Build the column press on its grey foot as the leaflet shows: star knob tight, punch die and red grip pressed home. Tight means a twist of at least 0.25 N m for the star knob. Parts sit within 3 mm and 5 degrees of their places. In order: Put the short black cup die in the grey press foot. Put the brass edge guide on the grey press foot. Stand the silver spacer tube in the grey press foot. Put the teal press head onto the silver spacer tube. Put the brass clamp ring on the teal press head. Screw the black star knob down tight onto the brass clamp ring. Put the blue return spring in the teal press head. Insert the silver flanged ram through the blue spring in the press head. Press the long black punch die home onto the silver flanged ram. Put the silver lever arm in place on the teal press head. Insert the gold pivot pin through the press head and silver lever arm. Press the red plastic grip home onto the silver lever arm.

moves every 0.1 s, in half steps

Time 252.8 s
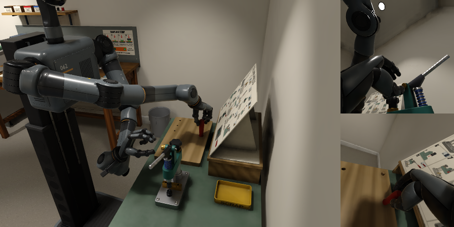C529 R529655515500600500581499559022t517526623i525564625m506565625r487540567e439584450 L473629432594497466494597477028t517476624i526431625m506431624r487459566e439630526

Rt500499500i500495500m500501500
Rt500506499i500498499m500497499
Rt502518495i499493497m500492497r500500498
R499494498t502524493i499491497m500489496r500500497
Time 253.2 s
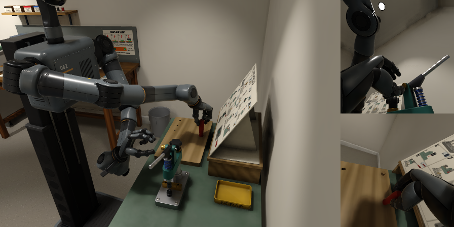C529 R529655515500600500581499559019t517527623i525563624m506564624r487540566e439584450 L473629432594497466494597477028t517476624i526431625m506431624r487459566e439630526

R499484498t502522493i499490497e504484491
R500468496503502501500t502522493i499489497m500489496r500500497e507476483
R498454492505504502500t503522493i499488496m500488495r500500497e505474468
R498442479514508501500e503476442
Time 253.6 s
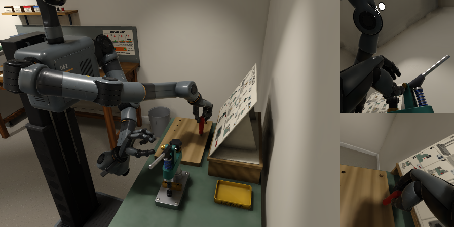C529 R529650514500600502582499558018t516528623i525562625m506564624r487541563e440580445 L473629433594497466494597477028t517476624i526431625m506431624r487459566e439630526

R497434465523514501500t503523492r500500497
R497434452528518501500t504526490i499487495m500487494
R497438443532520501500t504529489i499485495m500485494r500501497
R495440439534520500500t504529489
